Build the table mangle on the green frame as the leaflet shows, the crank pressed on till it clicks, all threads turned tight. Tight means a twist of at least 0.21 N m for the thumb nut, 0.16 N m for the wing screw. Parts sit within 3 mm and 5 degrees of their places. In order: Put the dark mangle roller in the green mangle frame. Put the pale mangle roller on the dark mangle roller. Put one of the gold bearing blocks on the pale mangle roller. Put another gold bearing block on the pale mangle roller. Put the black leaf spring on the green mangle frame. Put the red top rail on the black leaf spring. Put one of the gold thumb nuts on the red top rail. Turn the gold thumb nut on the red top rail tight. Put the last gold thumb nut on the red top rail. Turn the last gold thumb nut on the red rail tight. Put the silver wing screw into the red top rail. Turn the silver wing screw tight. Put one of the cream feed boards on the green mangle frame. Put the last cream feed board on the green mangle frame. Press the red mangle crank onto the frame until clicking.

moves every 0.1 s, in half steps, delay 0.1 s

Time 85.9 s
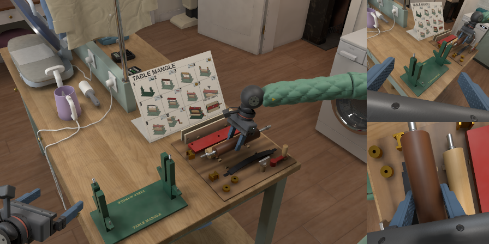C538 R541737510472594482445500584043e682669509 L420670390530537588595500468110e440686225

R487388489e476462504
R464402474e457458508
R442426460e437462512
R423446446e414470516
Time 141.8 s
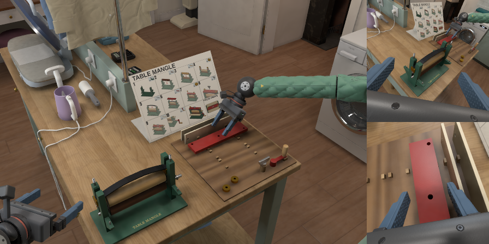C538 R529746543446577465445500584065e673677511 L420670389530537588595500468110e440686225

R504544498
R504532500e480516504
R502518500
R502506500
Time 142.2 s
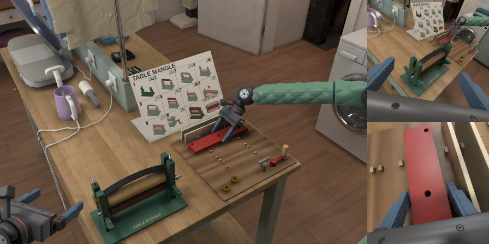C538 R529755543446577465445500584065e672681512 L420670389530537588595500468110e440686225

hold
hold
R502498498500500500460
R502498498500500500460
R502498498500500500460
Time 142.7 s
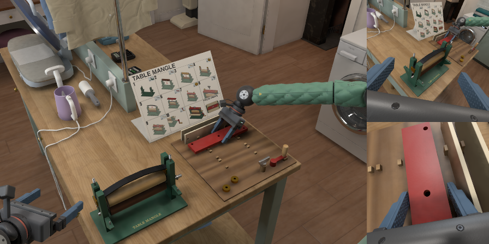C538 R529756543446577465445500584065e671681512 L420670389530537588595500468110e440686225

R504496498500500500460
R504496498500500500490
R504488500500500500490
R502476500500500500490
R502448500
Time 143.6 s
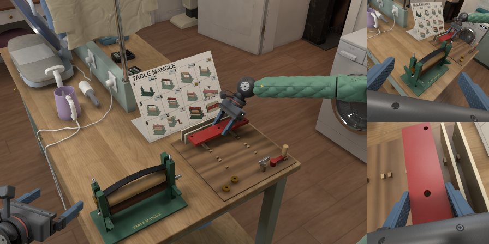C538 R529743543447577465446500584058e673676511 L420670389530537588595500468110e441686225

hold
R502492502
hold
hold
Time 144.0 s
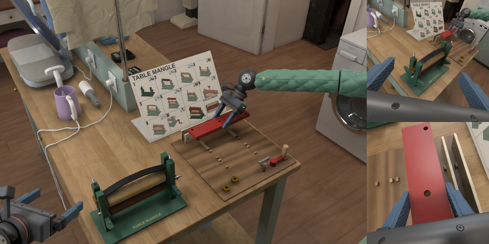C538 R529736543447577465445500584058e674673511 L420670389530537588595500468110e440686225

R504494498500500502500
R502472496
R499430494
R486402479
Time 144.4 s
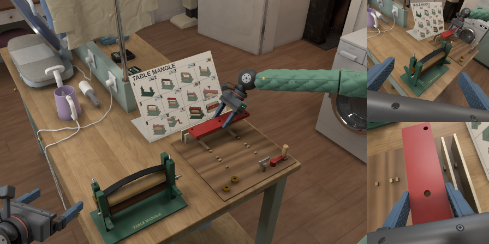C538 R529734542446577465445500584058e674672511 L420670389530537588595500468110e440686225

R462410452e469464505
R443438426e455468508
R432454415e447476509
R430466413e443480509
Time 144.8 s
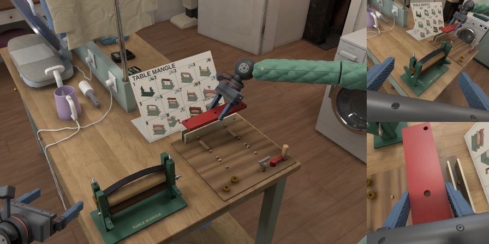C538 R522718534446577465445500584058e671665511 L420670389530537588595500468110e441686225

R430468413e439482508
R432466413e437476506
R432464411e431476505
R432466413e425480505
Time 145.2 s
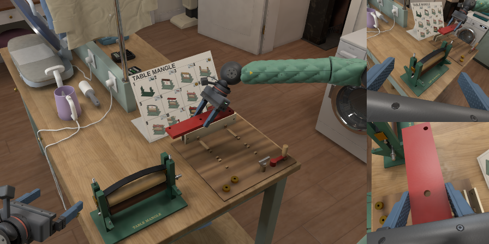C538 R506712515446577465446500584058e661659512 L420671390530537588595500468110e440686225

R430466413e421478502
R430468413e418476500
R430466413e416470496
R432466413
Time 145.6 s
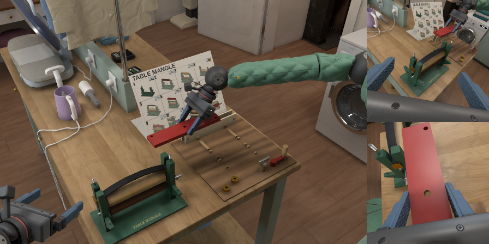C538 R491707497446577465445500584058e648653512 L420670389530537588595500468110e440686225

R432466413
R432466413
R432466413e407472485
R432466413e407470481
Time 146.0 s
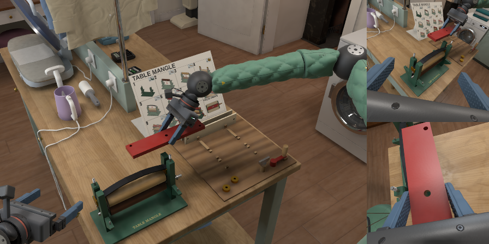C538 R476701478446577465445500584058e632645510 L420670389530537588595500468110e440686225

R432466413e404472477
R432470413e402476472
R436478417
R445498428
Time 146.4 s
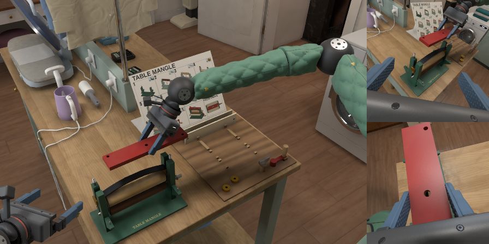C538 R461696460446577465445500584058e615637505 L420671389530537588595500468110e440686225

R466532457
R488548481
R502528498
hold
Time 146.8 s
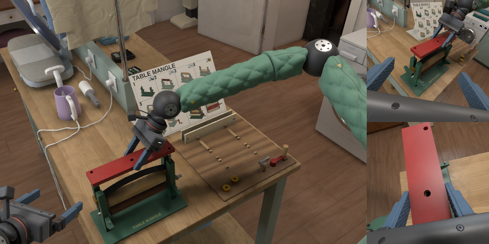C538 R452701449446577465445500584058e604638501 L420671389530537588595500468110e440685225

hold
hold
hold
R502502500
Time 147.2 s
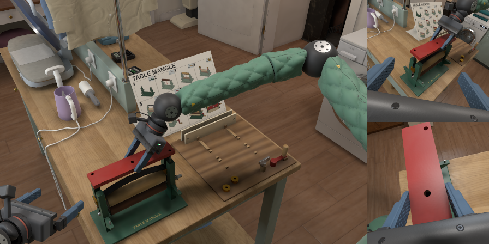C538 R453702449446577465445500584058e603638502 L420670389530537588595500468110e440686225

R504510500
R504514500
R504514498
hold
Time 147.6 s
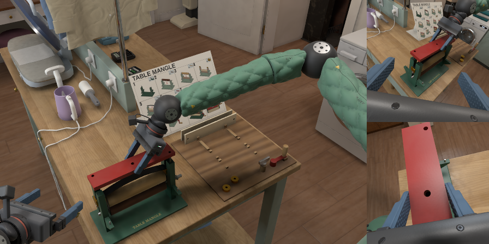C538 R453705449446577465445500584058e603639502 L420670389530537588595500468110e440685225

R504496498500500500500
hold
hold
hold
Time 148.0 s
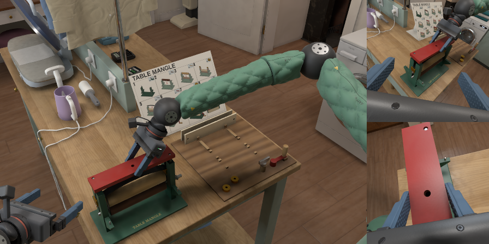C538 R453707449447577465445500584058e603640502 L420670389530537588595500468110e440686225

hold
R504492500
hold
R506490499
R506492499
hold
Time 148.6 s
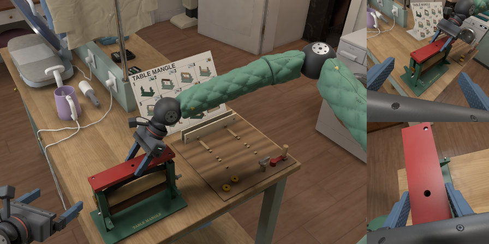C538 R453706449447577465445500584058e603640502 L420670389530537588595500468110e440685225

hold
R504502500
R504512500e482514498
R504518498
R504516498
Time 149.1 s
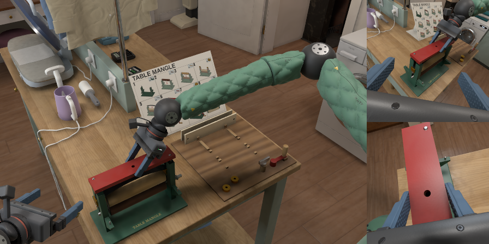C538 R453708449447577465445500584058e603640502 L420670389530537588595500468110e440685225

R504508498
hold
R504494500
hold
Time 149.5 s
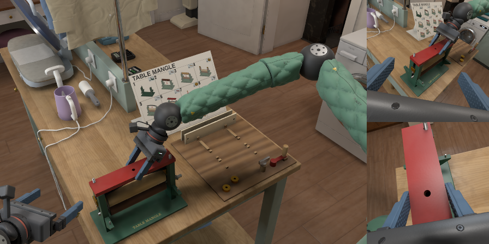C538 R453711449446577465445500584058e602641502 L420670389530537588595500468110e440685225

R504496498500500500510
R504496498500500500507
hold
hold
R502492500
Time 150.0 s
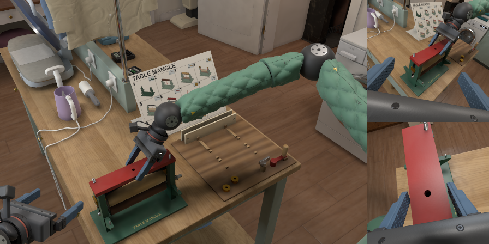C538 R453711449446577465445500584065e602641502 L420670389530537588595500468110e440685225

R502452500
R506408501502500500479
R524392502504494498500
R546406506509486495500e520470496
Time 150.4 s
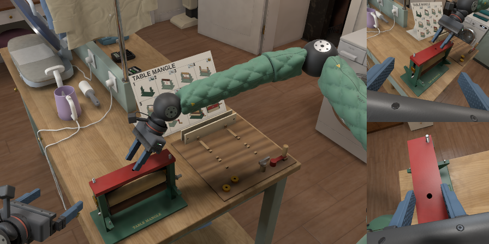C538 R453699449447577466445499584044e603637501 L420671390530537588595500468110e440685225

R569452515515478491500e528486503
R584492520519470490500e533500509
R592524521519468490500
R592532521519468490500
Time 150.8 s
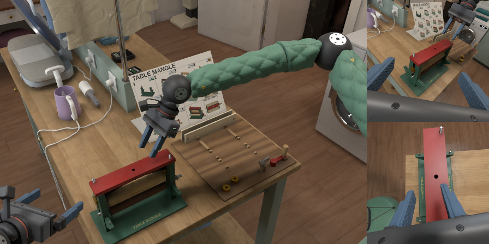C538 R467692452457584466431494572044e612632502 L420670389530537588595500468110e440685225

R590534521521468488500
R590532521521468488500e531504507
R592532521521468488500e533504507
R594532521519468488500e535506507
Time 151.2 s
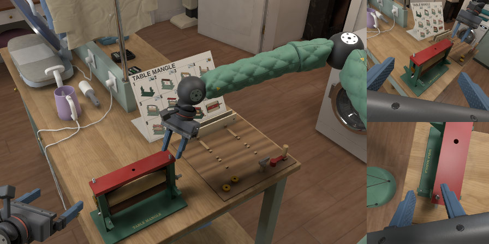C538 R486699457471591471416490553044e623633505 L420670389530537588595500468110e440685225

R592532521519468488500e532504505
R592534525521468488500e532502503
R592532525521468488500e534500503
R590530523521468488500e534500503
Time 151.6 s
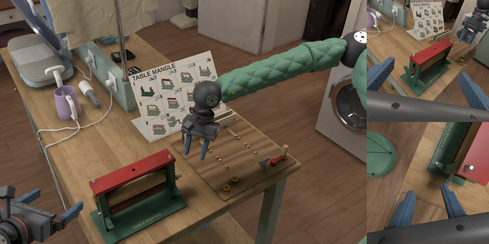C538 R505707463484597480405491531044e633633506 L420670389530537588595500468110e440685225

R590530523521468488500e534500501
R588534523519468488500e534504501
R584544522519470490500e532510503
R576558521517474492500e524514504
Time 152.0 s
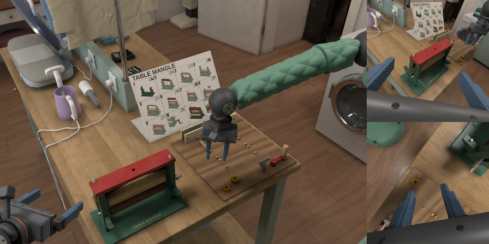C538 R523714468495600492400496507044e644632507 L420670389530537588595500468110e440686225

R557572516513480493500
R533580509509488495500
R514582503
R506582501e471540511
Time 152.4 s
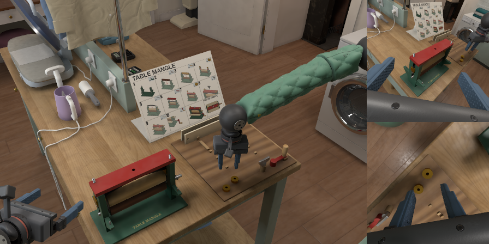C538 R532730471500600500400500495044e648637508 L420670389530537588595500468110e440685225

R504582498e471542511
R504576498e469540509
R504546498
R502516498
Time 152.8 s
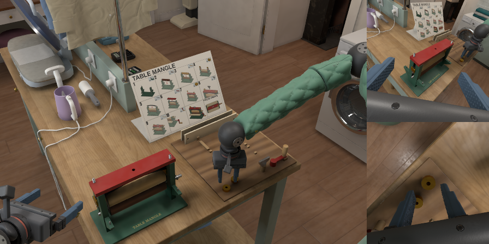C538 R533747471500600500400500495044e644644510 L420670389530537588595500468110e440685225

hold
hold
R502516500
R502536502
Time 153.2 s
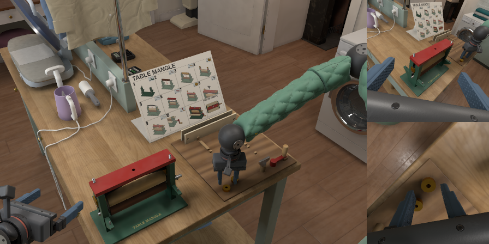C538 R533747471500600500400500495044e644646511 L420670389530537588595500468110e440686225

R502544502
R502536502
R502524500
R504510498
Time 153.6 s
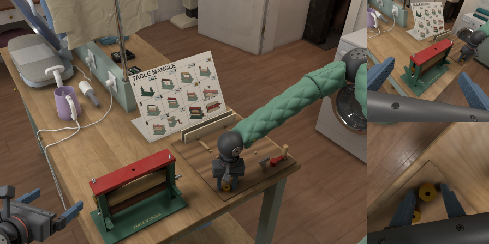C538 R532756471500600500400500495044e642650512 L420670390530537588595500468110e440685225

R504500498
hold
R502498500500500500460
R502498500500500500460
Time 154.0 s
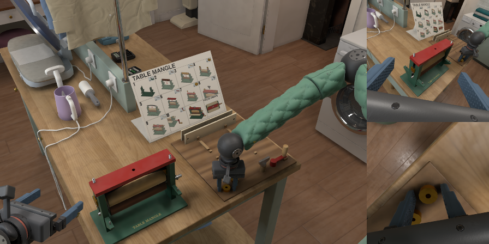C538 R532757471500600500400500495044e641651512 L420670389530537588595500468110e440686225

R502498500500500500460
R502498500500500500471
R502496500
R504488498
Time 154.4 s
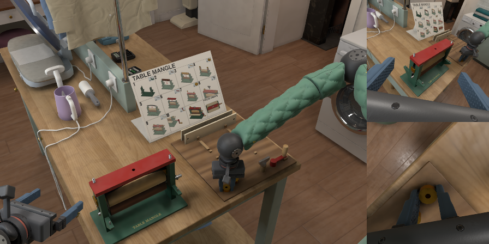C538 R532757471500600500400500495029e641651512 L420670389530537588595500468110e440685225

R504474498
R502444500e501470494
R502422500
R502440498
